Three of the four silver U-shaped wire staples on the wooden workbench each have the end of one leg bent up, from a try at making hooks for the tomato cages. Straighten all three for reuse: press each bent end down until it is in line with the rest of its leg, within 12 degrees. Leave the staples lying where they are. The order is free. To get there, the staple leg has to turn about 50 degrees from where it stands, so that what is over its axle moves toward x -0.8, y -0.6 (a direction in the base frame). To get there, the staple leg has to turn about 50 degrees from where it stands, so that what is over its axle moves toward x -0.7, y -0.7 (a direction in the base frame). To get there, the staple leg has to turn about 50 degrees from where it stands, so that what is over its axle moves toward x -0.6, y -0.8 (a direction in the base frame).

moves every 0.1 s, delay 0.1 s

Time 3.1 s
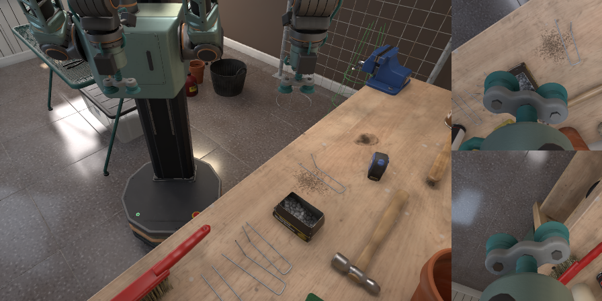C544 R444580384500600500600500496040e390521433 L541580385500600500600500497040e486515433

hold
R500502500 L500502500
R500507500e500508500 L500507500e500508500
R500515500e500516501 L500515500e500516501
R500521500e500521500 L500521500e500521500
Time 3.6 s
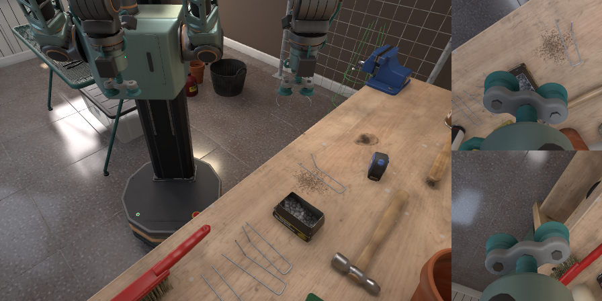C544 R444583384500600500600500496040e390522433 L541583385500600500600500497040e486516432

R500525500e498522497 L500525500e498522498
R500525500e498521497 L499525500e498522498
R499522500e499520499 L499521500e499521499
R499519501e500520500 L500519500e500520500
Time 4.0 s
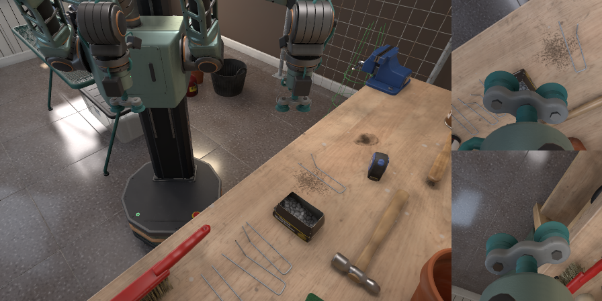C544 R444593384500600500600500496040e389531432 L541593384499600500600501498040e485526432

R500520501e500520500 L500520501e500520500
R500519500e500520500 L500519500e500520501
R500519500e501520501 L500519500e500520501
R500520500e500520500 L500520500e500520500
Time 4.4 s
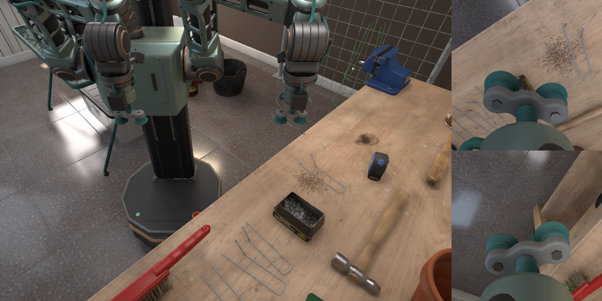C544 R444602384500600500600500496040e389540432 L541602384500600500600500497040e485535432

R500519500e500520500 L500519500e500520500
R500516500e502519502 L500516500e501519502
R500510500e503515505 L500510500e502514504
hold
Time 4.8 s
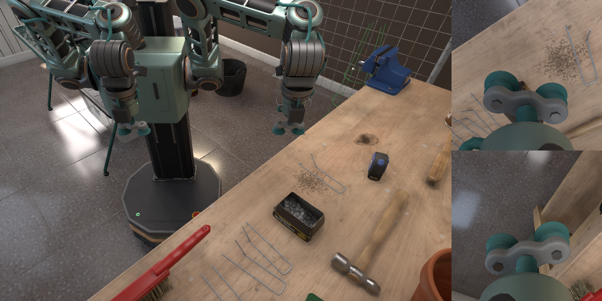C544 R444610384500600500600500496040e390549433 L541610384500600500600500497040e486543432

hold
hold
L499501500
hold
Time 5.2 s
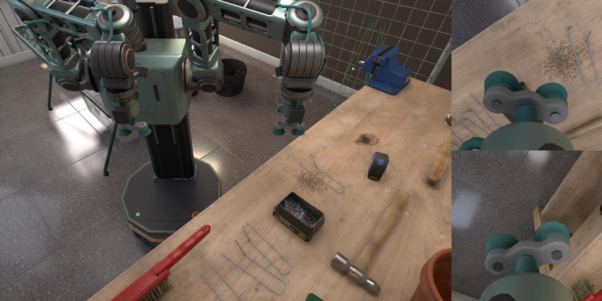C544 R444610384500600500600500496040e390551434 L541610385500600500600500497040e486545433

R505502501500500497500 L503503500500503500500
R517505503499501490500 L511510499500509500500
R526507503498502485500 L518516498500514500500
R530506501498502482500 L521518497500516500500
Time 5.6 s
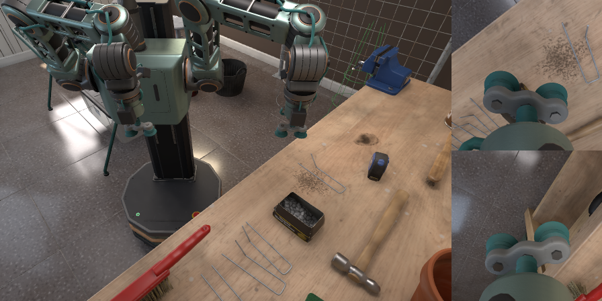C544 R449612385509600499599491496040e387552430 L544613384499600500599501488040e487546431

R531506502499502481500 L521518497500516500500
R531506504499502481500 L521518498500516499500
R531506504498502481500 L520518498500517499500
R530506503498502481500 L520518498500517500500
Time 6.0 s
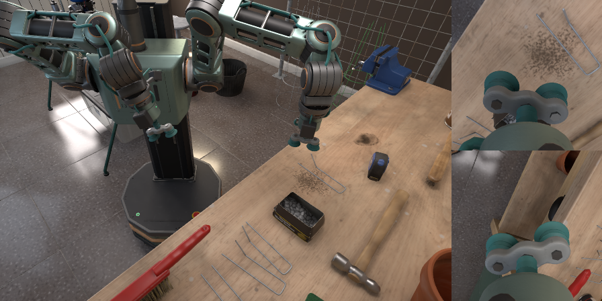C544 R463615386535594495593465493040e377559419 L554621383500600500593500464040e493551424

R530507503498502481500 L520518498500516500500
R531507503498502481500 L521518497500516499500
R531506504499501481500 L521518497500517499500
R530506504499501481500 L520517498500516500500
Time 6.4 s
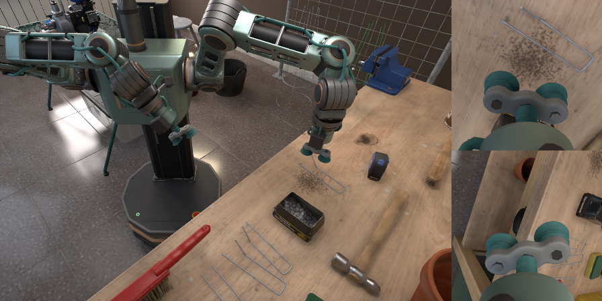C544 R476618387558581491580441492040e373568411 L563629382500600501581500442040e501557418

R530507503498502481500 L520517498499516500500
R531507503498502481500 L520518498499516500500
R531507503498502481500e505532484 L517515498500513500500
R530508503498502481500e508534485 L509508499500507499500
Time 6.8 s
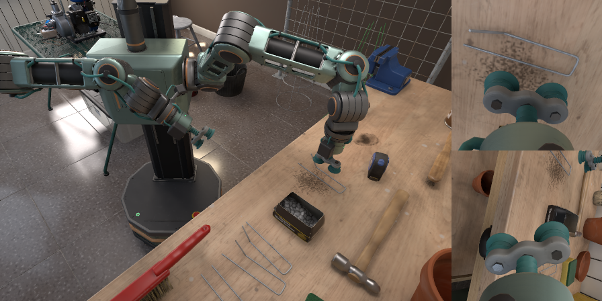C544 R490621388578562487561421493040e373579404 L571637381499600500565501424040e509564414

R530507503498502481500e510534487
R529507504498502481500e513535488
R530507504498502481500e515537490 L499499500500500500500
R531508503498502482500e517538493
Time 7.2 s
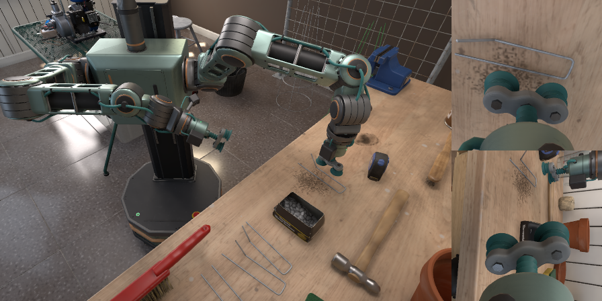C544 R503624389591538483538407494040e378593398 L573638380500600500562500421040e511565413

R526507502498502484500
R513504501499501491500
hold
L499499501
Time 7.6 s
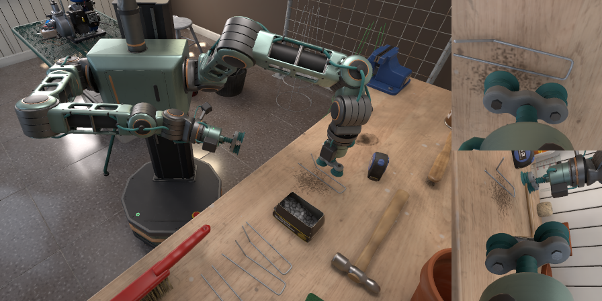C544 R512626389596521480521402496040e384605396 L573638380500600500562500421040e511566413

R500500501
hold
hold
R500500501
R501500501
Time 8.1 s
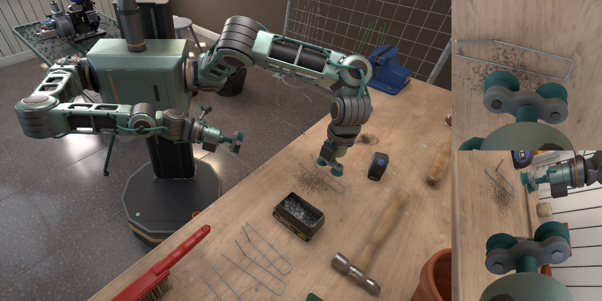C544 R512626389596521480521402496040e384606396 L573638380500600500562500421040e511566413

hold
hold
hold
L506517492
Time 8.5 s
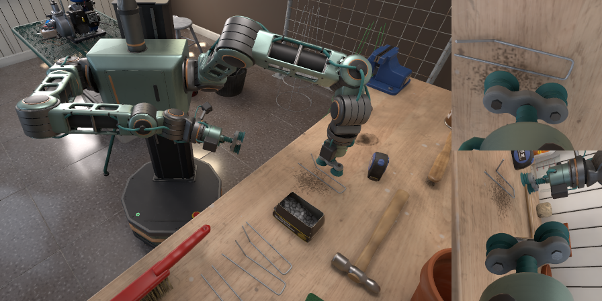C544 R512626390596521480521402496040e384606396 L573638380500600500562500421040e511566413

L511533484500499500500
L511534486
L507526492
L502515497
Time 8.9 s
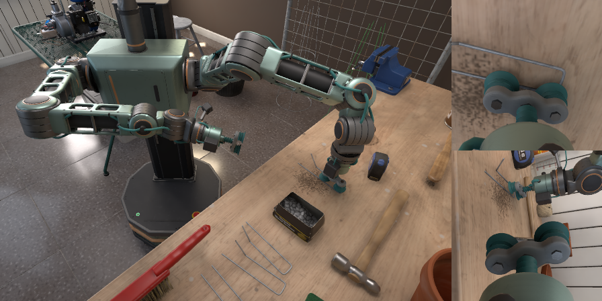C544 R512627389596521480521402496040e384606396 L577650375500600501562501422040e516572409

L499508500
L499507501
L500508500
L501506500500497500500
